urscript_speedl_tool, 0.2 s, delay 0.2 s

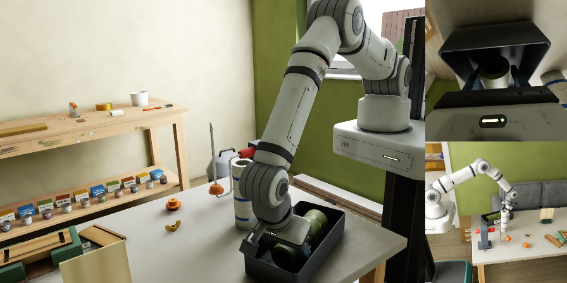R 132 441 580, 27 90 33, -77 0 64, 66. Base. Camera 467, -2 29 96, 100 8 0

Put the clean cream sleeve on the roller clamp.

speedl(in_tool([-0.050, 0.001, -0.111, 0.00, 0.00, 0.00]), a=5)
rq_move(60)
set_base([0.000, 0.000, 0.00])
